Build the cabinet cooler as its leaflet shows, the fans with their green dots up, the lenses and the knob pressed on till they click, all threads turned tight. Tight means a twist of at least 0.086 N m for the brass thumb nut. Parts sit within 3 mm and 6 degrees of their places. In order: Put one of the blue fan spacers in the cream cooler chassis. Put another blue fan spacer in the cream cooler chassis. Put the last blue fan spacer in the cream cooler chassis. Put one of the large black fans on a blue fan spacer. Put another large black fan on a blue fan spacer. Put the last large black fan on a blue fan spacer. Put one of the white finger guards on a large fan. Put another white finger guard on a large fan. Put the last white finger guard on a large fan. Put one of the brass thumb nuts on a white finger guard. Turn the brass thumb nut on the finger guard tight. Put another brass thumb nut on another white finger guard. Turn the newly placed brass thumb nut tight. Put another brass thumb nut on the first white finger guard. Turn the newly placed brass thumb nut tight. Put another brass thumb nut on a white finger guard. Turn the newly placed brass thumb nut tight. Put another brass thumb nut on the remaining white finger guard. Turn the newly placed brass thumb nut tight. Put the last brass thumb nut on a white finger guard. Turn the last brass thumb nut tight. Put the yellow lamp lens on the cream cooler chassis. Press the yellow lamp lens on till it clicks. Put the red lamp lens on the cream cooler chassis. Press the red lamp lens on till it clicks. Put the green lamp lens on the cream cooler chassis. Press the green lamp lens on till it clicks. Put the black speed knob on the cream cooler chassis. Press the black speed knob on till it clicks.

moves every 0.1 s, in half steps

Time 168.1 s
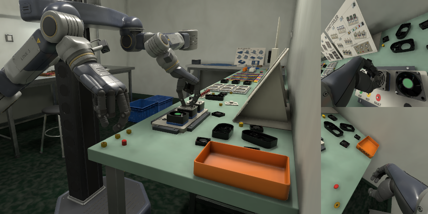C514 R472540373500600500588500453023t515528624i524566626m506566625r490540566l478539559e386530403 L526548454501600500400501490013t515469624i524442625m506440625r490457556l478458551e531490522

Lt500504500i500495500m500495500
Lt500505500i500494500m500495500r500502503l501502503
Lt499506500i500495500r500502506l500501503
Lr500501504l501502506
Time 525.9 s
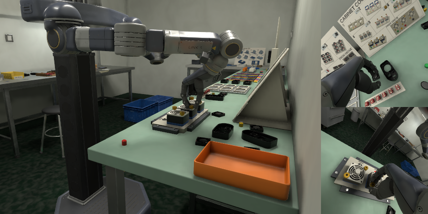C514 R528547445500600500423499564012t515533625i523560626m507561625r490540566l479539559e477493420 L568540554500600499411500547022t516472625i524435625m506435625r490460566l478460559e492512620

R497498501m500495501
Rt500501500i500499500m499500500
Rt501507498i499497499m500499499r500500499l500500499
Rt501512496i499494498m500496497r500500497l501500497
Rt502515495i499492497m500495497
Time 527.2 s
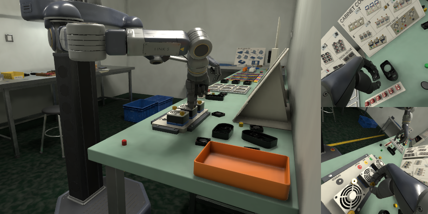C514 R528547445499600499529501596007t515536624i524558625m506558624r490540558l479540553e453495397 L568540554500600499411500546022t516472625i524435625m506435625r490460566l478460559e492512620

R497498501501602498500t502512496i499493498m500497499r500501498e429462462
R497498501501592498500t502514495m500497498r499501499l500501499e445434477
R499498502501576498500i498492497m500496498r499501499
R499498502500564500500r499501499l500501499e493422507
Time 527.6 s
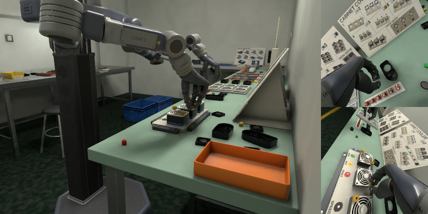C514 R528547445499600500581501559006t515536624i524558625m506558624r490541557l478541551e441482392 L567540554500600499411500546022t516472625i524435625m506435625r490460566l478460559e492513620

R499498502500560500500r500502499
R499498502501560498500t501511497i499493498m500497499e509438518
R498498503501560498500t501509497i499494498m500498499e511474512
R498498503500560500500t501510497e515504506
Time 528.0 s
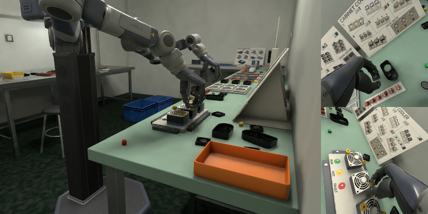C514 R527547445500600500598500517007t514536624i524557625m506559624r490543556l478542551e442469395 L568540554500600499411500546022t516472625i524435625m506435625r490460566l478460559e492512620

R499498502500560500500t502512496i499493498m500496499e524516507
R499498502500572500500t503513495m500495498
R499498502500584500500
R499498502500594500500t502513496i498492497e573500545
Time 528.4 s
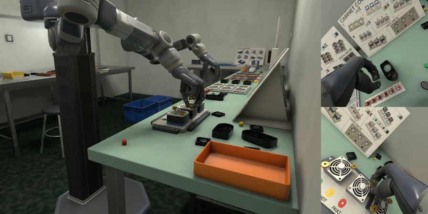C514 R527547445500600501592500461006t515537624i524557626m506558624r490543556l478542551e450471398 L568540554500600499411500546022t516472625i524435625m506435625r490460566l478460559e492512620

R500498500500604500500
R500498500499610502500e589510568
R500498500499612502500
R497498501499590502500e562520559
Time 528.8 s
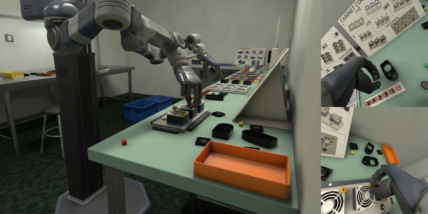C514 R528547446501600501537500407006t514536624i524556625m506558624r490543556l478542551e468473411 L568540554500600499411500546022t516472625i524435625m506435625r490460566l478460559e492512620

R497498501499546502500
hold
R496498499t504513496i498494498
Rt504511496
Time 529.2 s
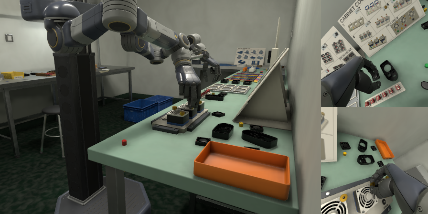C514 R528547445501600500525500403007t515536624i524557625m506558624r490543556l478542551e471474415 L568540554500600499411500546022t516472625i524435625m506435625r490460566l478460559e492512620

Rt502506498i499497499m500498499
Rt499501500i500499500m501500500
Rt499499500i501500500m500502500
Rt499497500i500502499m500503500
Rt499497500i500503499m499504500
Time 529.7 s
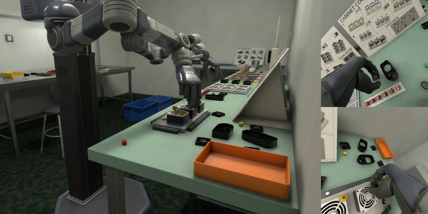C514 R528547446500600500525500403011t514534624i524559625m506561625r490543556l478542551e471474415 L568540554500600499411500546022t516472625i524435625m506435625r490460566l478460559e492512620

hold
Rm500501500
Rt500499500i500501500m500499500r500499502l500499501
R498500499500480500500t501499500i500501500m501499500r500498504l500499503
R498500499500436500500r500497505l501498506e463484463
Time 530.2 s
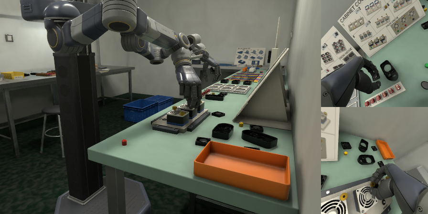C514 R528547446500600500531500405015t514532624i524562625m506562625r490542558l478541552e471474414 L568540554500600499411500546022t516472625i524435625m506435625r490460566l478460559e492512620

R497498498500402500500m501501501r500499506
R495498497500392500500e421486434
R494500498501392498500r500501503l500500503e413494436
R496500499501396498500r500500502l500500502
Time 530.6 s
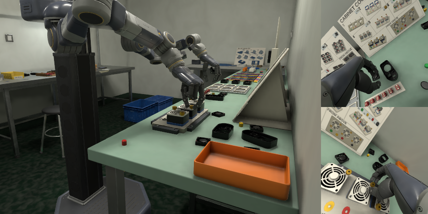C514 R528547445499600500589501454016t515531624i524562625m507563626r490541563l479539557e455471401 L568540554500600499411500547022t516472625i524435625m506435625r490460566l478460559e492512620

R497498501503404499500r500500502e431492463
R498498499503418499500l500500501
R499496497501432498500r500499501
R499498497501438498500
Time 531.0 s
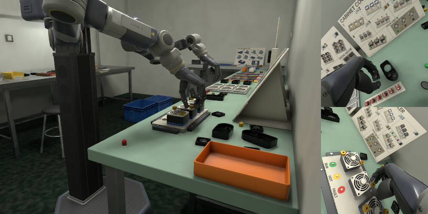C514 R527547445499600500599501516016t515531624i524562625m507563626r490541565l478539559e443471394 L568540554500600499411500546022t516472625i524435625m506435625r490460566l478460559e492512620

R499498497501438498500e481542482
R499498497501436498500e492552487
R498498499500434500500
R498500499500430500500
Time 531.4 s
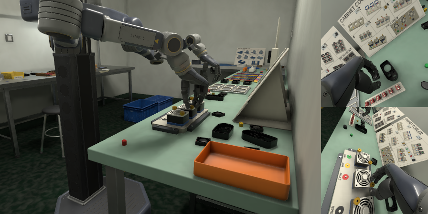C514 R528547445499600500580501560016t515531624i524562625m507563626r490540566l478539559e441483391 L568540554500600499411500546022t516472625i524435625m506435625r490460566l478460559e492512620

R498500499501418498500e532570510
R498500499500406500500
R497500501500398500500e578528541
R499500502500392500500
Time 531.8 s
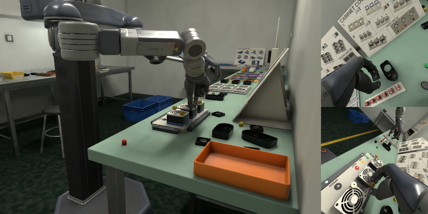C514 R528547445499600500524500597016t515531624i524562625m507563626r490540566l478539559e452495396 L568540554500600500411500546022t516472625i524435625m506435625r490460566l478460559e492512620

R500498500498390499500
R499500502498390499500e598488583
R499500502498390499500
R498498499498398499500
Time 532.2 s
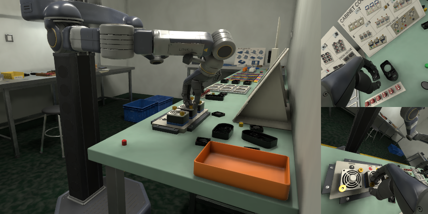C514 R528547445500600501444499583016t515531624i524562625m506562625r490540566l478539559e472494413 L568540554500600499411500546022t516472625i524435625m506435625r490460566l478460559e492512620

R497498501497436501500m500501500
hold
Rm500502500
Rt500504500i500497501m500497501
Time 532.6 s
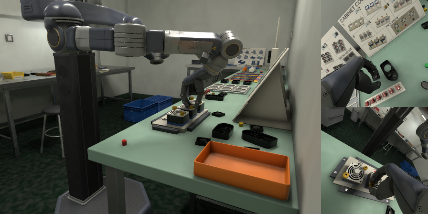C514 R528547445500600501423499564016t515531624i524562625m506562625r490540566l478539559e477493420 L568540554500600499411500546022t516472625i524435625m506435625r490460566l478460559e492512620

Rt500505500i500496500
Rt500505500i500495500m500495500
Rt501503499i499499499m500499499
Rt501507498i499497499m500499499r500501499l501500499
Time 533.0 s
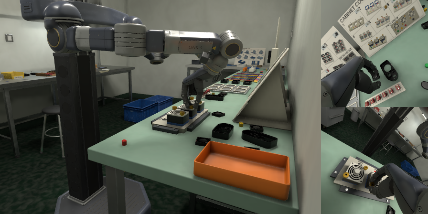C514 R528547445500600500423500564010t515534625i524559625m506558625r490540566l478539559e477493420 L568540554500600499411500546022t516472625i524435625m506435625r490460566l478460559e492512620

Rt501511496i499495498m500497498r500500497l501500497
R497498498500506500500t501512496i499494498m500496498
R497500498500546500500t501513496i499493498m499495498r500500497e476502464
R494500498500588500500t502512496r500500497l501500498
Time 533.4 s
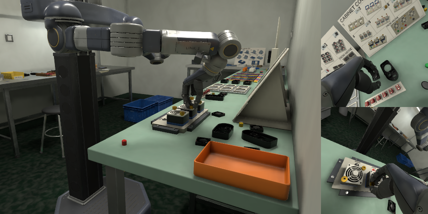C514 R528548445500600500441500580007t513536624i524559625m506557624r490540562l479539556e475493417 L568540554500600499411500546022t516472625i524435625m506435625r490460566l478460559e492512620

R494498498500606500500t503512496i498492498l501501498e421514413
R494498498500610500500t504513496i498493498r500500497l500501498
R496498499501610498500r500500497l500500498e404502425
R496498502501610498500t505513496l500500498
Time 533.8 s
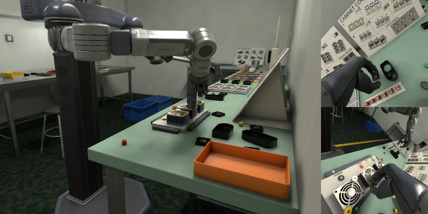C514 R528548445499600499519501598006t513536624i524558625m505557624r490540559l479540553e456495399 L568540554500600499411500547022t516472625i524435625m506435625r490460566l478460559e492512620

R496498502501606498500e416478453
R496498502501598498500r500501498l500501498e438444470
R496498502501584498500
R496498502501570498500e477420499
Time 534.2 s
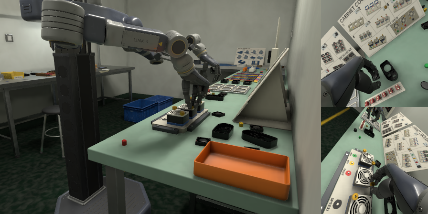C514 R528547445499600500577501563006t513536624i524558625m505557624r491541557l479541551e442485392 L568540554500600499411500546022t516472625i524435625m506435625r490460566l478460559e492512620

R498498503501562498500r499502499l500501499
R498498503500560500500e506426519
R498498503500560500500e512454518
R498498503500558500500e515486510
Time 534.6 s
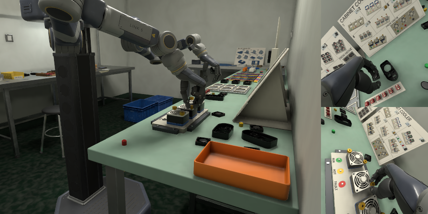C514 R527547445499600500597501523006t513536624i524558625m505557624r490542556l478542551e442470395 L568540554500600499411500546022t516472625i524435625m506435625r490460566l478460559e492512620

R498498503498558499500e518514502
R498498503498564499500
R499498504498578499500
R501498503498590499500e568498539
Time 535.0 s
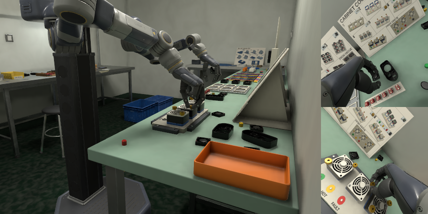C514 R527547445499600500595501469006t513536624i524559626m505557624r490542556l478542551e449471397 L568540554500600499411500546022t516472625i524435625m506435625r490460566l478460559e492512620

R501498503498598499500e581500552
R501498503498606499500e589506565
R502498501498610499500t505512496i498492497r500501500
R502498501499604502500e575522568
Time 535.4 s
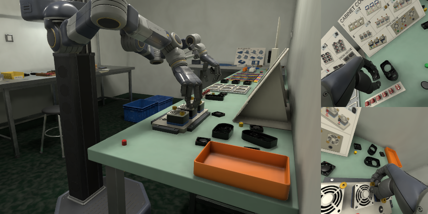C514 R528547445500600501544501410007t513536624i523558625m505557624r490543556l478542551e466473410 L568540554500600499411500546022t516472625i524435625m506435625r490460566l478460559e492512620

R500498500499568502500
R499498502497526501500
hold
hold
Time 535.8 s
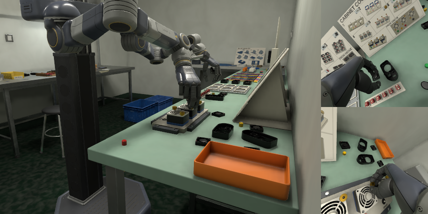C514 R528547445500600500525500403007t514536624i523559625m505557624r490543556l478542551e472475415 L568540554500600499411500547022t516472625i524435625m506435625r490460566l478460559e492512620

Rt504510497i499493498
Rt501504499i500497499m500499499
Rt500499500i500501500m500501500
Rt500498500i500502500m500502500
R498498499t500497500i499503500m500503500
hold
Rm500502500
hold
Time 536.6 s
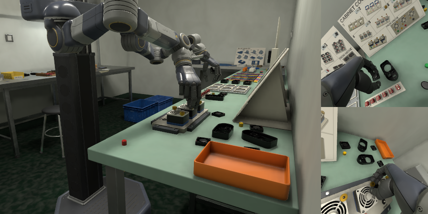C514 R528547446500600500525500403014t513533624i523562626m505561625r490543556l478542551e472475416 L568540554500600499411500546022t516472625i524435625m506435625r490460566l478460559e492512620

R498498499500496500500
R498498499501458498500
R497500498501414498500e446480449
R495500497500396500500
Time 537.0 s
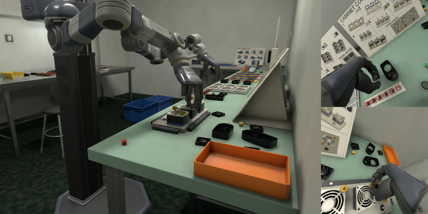C514 R528547445500600500555500416014t513533624i523562626m505561625r490543556l478542551e466472410 L568540554500600499411500546022t516472625i524435625m506435625r490460566l478460559e492512620

R494498498500392500500t501499500r500499502l500499502e415490433
R496498499503394499500i501500500m501501500r500497504l500499503e414494442
R497500501503398499500r500498507l501498506e422494454
R498498499501410498500r500500504l500499504e441494470
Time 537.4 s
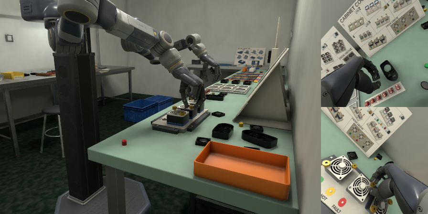C514 R527548445499600500598501481015t514532624i524562626m506562625r490540560l478540554e449470398 L568540554500600499411500547022t516472625i524435625m506435625r490460566l478460559e492512620

R498498496501426498500t501499501m500501501r500500503
R499498497501436498500r500500502l500500502
R498498499501438498500t501499500
R499498497501436498500r500500502e487550484
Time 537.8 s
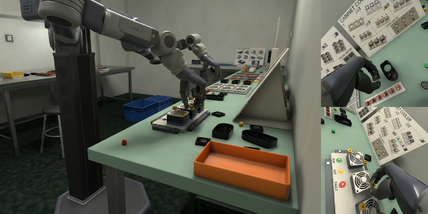C514 R528547445499600500594501533017t515531625i524562626m506563626r490541564l478540557e441475393 L568540554500600499411500546022t516472625i524435625m506435625r490460566l478460559e492512620

R499500497500436500500r500500502l500500502
R498498499500434500500
R497500501500424500500e525574502
R498500499501412498500l501499501e544558518
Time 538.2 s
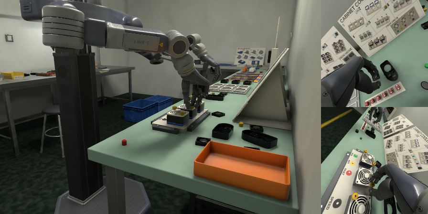C514 R528547445499600500565501576017t515531624i524562626m506563626r490541566l478540559e443489392 L568540554500600499411500546022t516472625i524435625m506435625r490460566l478460559e492512620

R500500500501402498500
R500500500500396500500e587526550
R499500502498392499500
R499498502498390499500e600492577
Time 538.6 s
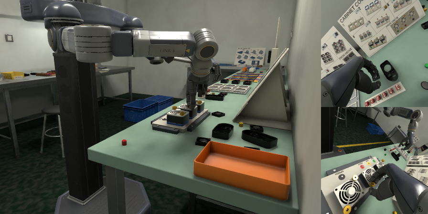C514 R528547445500600501493499600017t515531624i524562626m506563626r490541566l479539560e459496401 L568540554500600499411500546022t516472625i524435625m506435625r490460566l478460559e492512620

R497500501497388501500
R498498499497390501500e588482598
R498498499497416501500
R497498501497460501500
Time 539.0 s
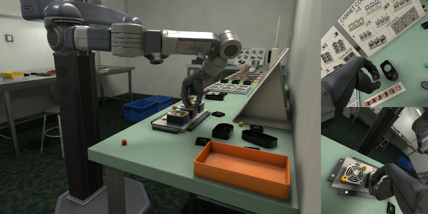C514 R528547445500600501426499567016t515531624i524562626m506561625r490541566l479539560e476493419 L568540554500600499411500546022t516472625i524435625m506435625r490460566l478460559e492512620

R497500498497488501500
R497500498498498499500m501502500
Rt500504500i500494500m500496500
hold
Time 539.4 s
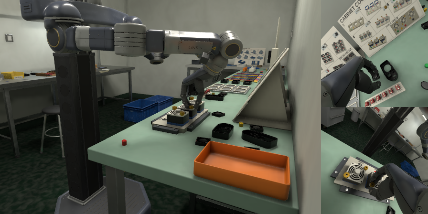C514 R528547445500600501423499564015t515531624i524561626m506562625r490541566l479539560e477493420 L568540554500600499411500547022t516472625i524435625m506435625r490460566l478460559e492512620

Rt500504500
Rt499500500m500499500
Rt500504499i499497499m500499500l500500499
Rt501508498i499495498m500498499r500500497l500500497
R497500498500524500500l501500497
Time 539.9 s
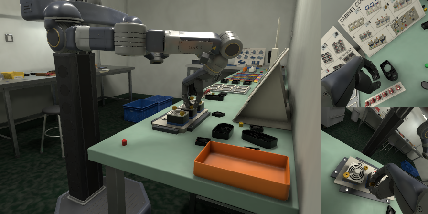C514 R528547445500600500424500566008t515534624i524557626m506557625r490541564l479539558e477493420 L568540554500600499411500546022t516472625i524435625m506435625r490460566l478460559e492512620

R497500498498570499500t501509497i499494498m500496498r500500497e456508441
R497500498498600499500t501509497i499493498r500500497l501501497
R497498498501608498500t502510497i498493498e417510415
R496498499503610499500t502511497i498493498m500495498r500500497
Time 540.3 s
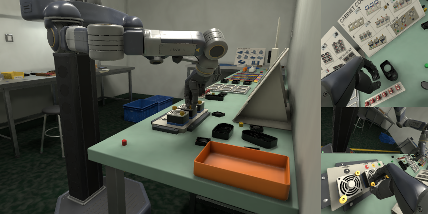C514 R528548445500600499488501599006t514535624i524557626m506557625r490541561l479540555e464495405 L568540554500600499411500547022t516472625i524435625m506435625r490460566l478460559e492512620

R496498499500610500500t503512496i498492497r500500497l500500498e403500432
R496498499501606498500t503513496m500494498l500500498e415484447
R497498501501602498500r500501497l500500498e428462461
R497498501501592498500l500501498e450434478
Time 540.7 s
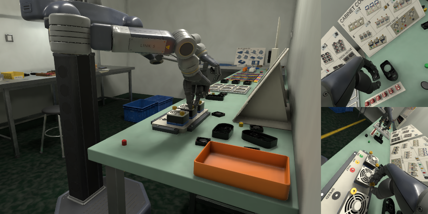C514 R528547445499600500562501578006t514535624i524556625m507557625r490541558l479540552e445491393 L568540554500600499411500546022t516472625i524435625m506435625r490460566l478460559e492512620

R497498501501576498500
R497498501498566499500e488418507
R497498501498560499500t504512496m499495497r499501499l500501499
R496498502500558500500e508434520
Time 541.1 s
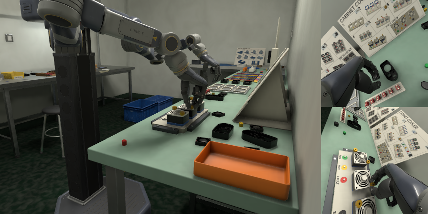C514 R528547445499600500592501539006t514535624i524556625m506557625r490542557l478541551e441473393 L568540554500600499411500546022t516472625i524435625m506435625r490460566l478460559e492512620

R496498502500558500500e513470513
R496500502500560500500e517506504
R496498502500560500500e524514507
R496498502500570500500
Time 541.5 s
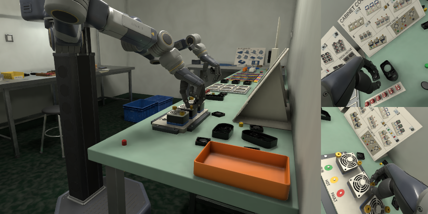C514 R528548445499600501600501494006t514536624i525557626m506557625r490542556l478541551e445471395 L568540554500600499411500546022t516472625i524435625m506435625r490460566l478460559e492512620

R498498503498584499500
R498498503498594499500e577500547
R499498502499602502500
R499498502499608502500e588512567
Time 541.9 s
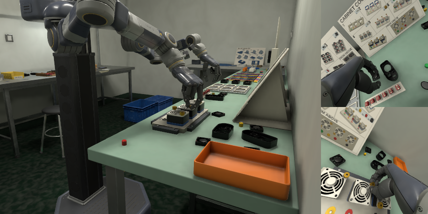C514 R528548445500600501570501428006t515536624i525557625m506557624r490542556l478541551e459471404 L568540554500600499411500546022t516472625i524435625m506435625r490460566l478460559e492512620

R499498502497610501500
R499498502497590501500e563520560
R498498503499546502500t504513496i498492497r500501499
hold
